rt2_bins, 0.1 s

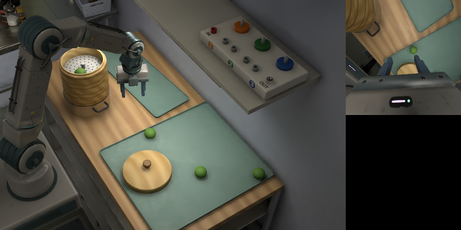R 502 97 208, 0 1 -100, 91 -41 -1, 60. Base. Camera -54 -1014 1442, 37 56 -74, 85 -53 2

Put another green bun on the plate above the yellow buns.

0 134 119 114 128 127 133 115 128 128 128
